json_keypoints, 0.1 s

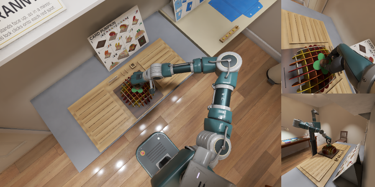R 523 -160 173, 0 0 -100, 70 72 0, 5, tips 15 31 124, 16 58 126, 7 44 65, -10 42 58, -21 41 52. Base. Camera 274 37 1082, 20 -19 -96, -65 -76 1
{"arm": {"points": [523.6, -160.7, 292.7, 514.3, -169.4, 172.7, 531.8, -151.5, 172.7], "thumb": [15.0, 30.9, 124.2], "index": [15.8, 57.7, 125.8], "middle": [6.5, 44.4, 65.0], "ring": [-9.7, 41.8, 57.5], "little": [-21.3, 41.1, 52.4]}, "base": [0.0, 0.0, 0.000]}

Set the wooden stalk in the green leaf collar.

{"arm": {"points": [523.3, -160.6, 292.1, 515.8, -167.6, 172.1, 529.7, -153.3, 172.0], "thumb": [15.0, 34.9, 123.2], "index": [15.8, 53.7, 124.8], "middle": [6.4, 44.3, 65.6], "ring": [-9.9, 41.5, 57.6], "little": [-20.6, 40.7, 53.0]}, "base": [0.0, -0.1, 0.000]}
